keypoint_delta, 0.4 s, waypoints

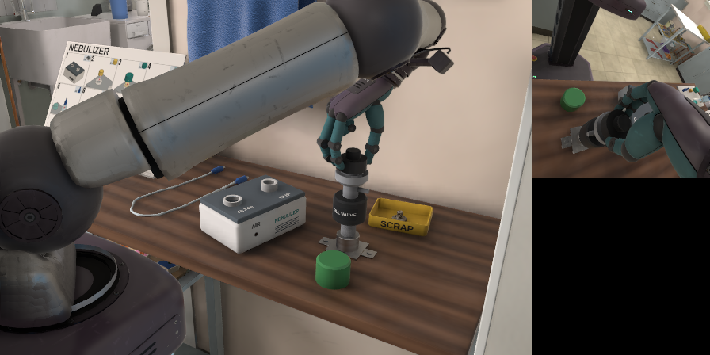R 139 316 785, 0 100 0, -95 0 -32, 37, tips 17 19 124, 24 73 125, 5 71 125, -10 43 56, -22 42 51. Base. Camera 489, 0 41 91, 100 1 0

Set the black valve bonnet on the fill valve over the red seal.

R501501500483500465514500535t502542484i498477493m501479492r500500500l500500500 B500500500
